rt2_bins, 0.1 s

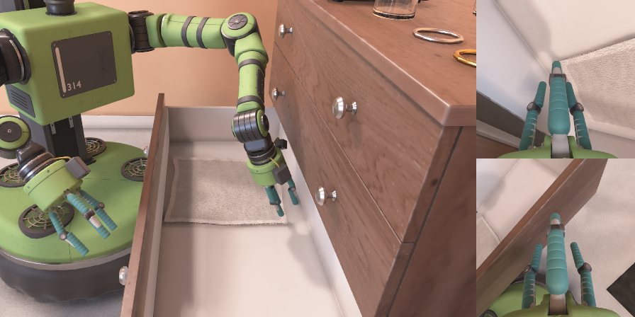R 469 -226 454, 72 19 -67, 38 -91 16, 62. L 607 181 368, 31 28 -91, -67 -62 -42, 40. Camera 979 -500 961, -52 68 -53, 77 63 6

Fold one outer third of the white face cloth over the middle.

0 128 128 128 128 128 128 100 128 128 121 128 128 128 156
